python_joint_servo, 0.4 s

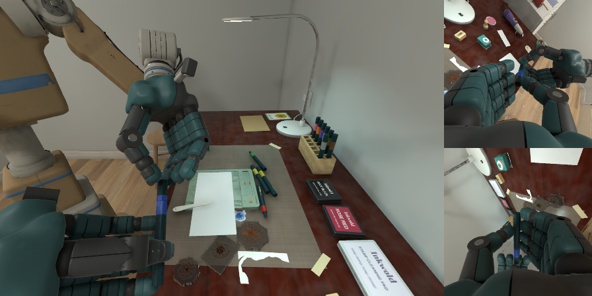R joints 57 -3 44 55 -68 154, 711 140 207, 21 80 -56, -72 -27 -65, 10, tips 0 -21 180, 43 15 183, 14 15 183, -14 15 183, -43 15 183. L joints 25 30 109 49 -80 117, 638 219 274, 63 -43 -65, -12 -88 47, 13, tips 0 21 179, 43 -18 184, 14 -18 184, -14 -18 184, -43 -18 184. Torso joints 545. Camera 909 108 485, -63 58 -52, 69 73 -2
right.servo_j([0.997, -0.047, 0.772, 0.959, -1.194, 2.684])
right.gripper.move(0.010)
right.move_thumb(0.000, -0.021, 0.180)
right.move_index(0.043, 0.015, 0.183)
right.move_middle(0.014, 0.015, 0.183)
right.move_ring(-0.014, 0.015, 0.183)
right.move_little(-0.043, 0.015, 0.183)
left.servo_j([0.436, 0.531, 1.902, 0.857, -1.392, 2.034])
left.gripper.move(0.013)
left.move_thumb(0.000, 0.021, 0.179)
left.move_index(0.043, -0.018, 0.184)
left.move_middle(0.014, -0.018, 0.184)
left.move_ring(-0.014, -0.018, 0.184)
left.move_little(-0.043, -0.018, 0.184)
torso.move(0.545)

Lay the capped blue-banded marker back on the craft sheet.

right.servo_j([0.997, -0.047, 0.772, 0.957, -1.193, 2.013])
right.gripper.move(0.000)
right.move_thumb(0.000, 0.000, 0.171)
right.move_index(0.043, 0.005, 0.179)
right.move_middle(0.014, 0.005, 0.179)
right.move_ring(-0.014, 0.005, 0.179)
right.move_little(-0.043, 0.005, 0.179)
left.servo_j([0.417, 0.532, 1.904, 0.875, -1.368, 2.017])
left.gripper.move(0.034)
left.move_thumb(0.000, 0.032, 0.181)
left.move_index(0.043, -0.027, 0.184)
left.move_middle(0.014, -0.029, 0.184)
left.move_ring(-0.014, -0.029, 0.183)
left.move_little(-0.043, -0.027, 0.184)
